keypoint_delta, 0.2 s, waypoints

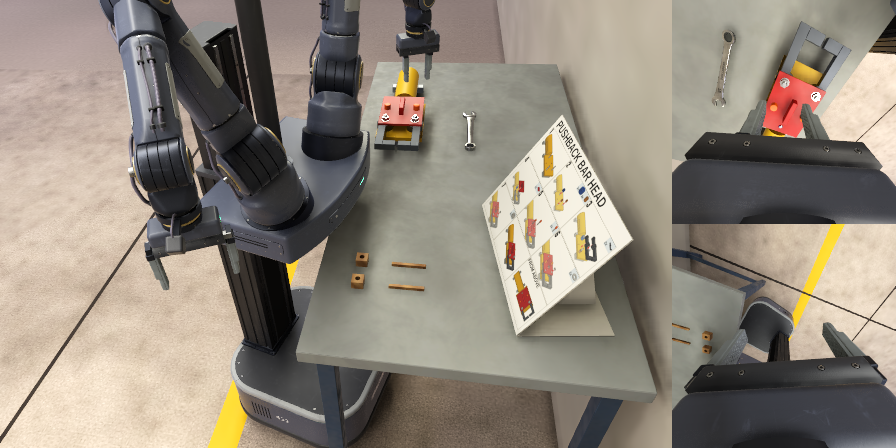R -276 637 629, 0 100 0, -96 0 -26, 110. L 187 674 1415, 1 100 0, -99 1 -15, 50. Base. Camera 1712, -4 65 76, 100 7 0

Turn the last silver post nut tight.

done
